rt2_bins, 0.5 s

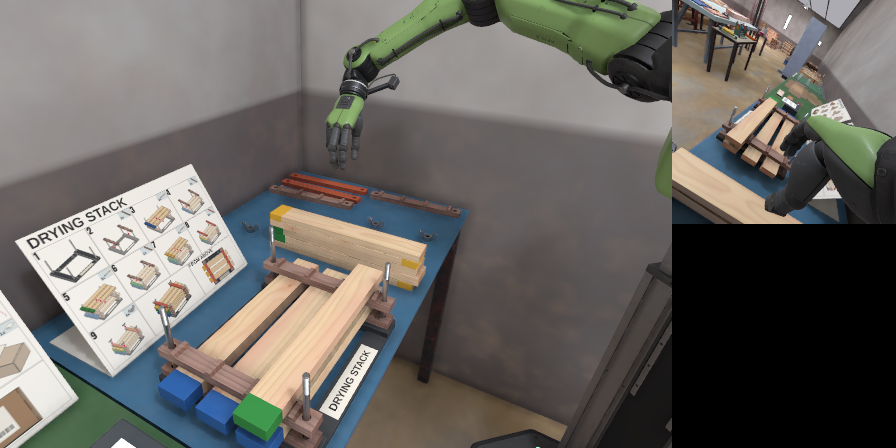R 464 -487 284, 1 10 -100, 64 76 8, 66, tips 15 7 125, 24 87 126, 7 87 125, -10 40 66. Base. Camera 706 351 609, -22 -84 -50, -97 24 3

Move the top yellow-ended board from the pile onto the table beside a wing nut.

0 128 128 87 128 128 128 81 128 128 128 128 128 128 128 128 128 128 128 128 128 128 128
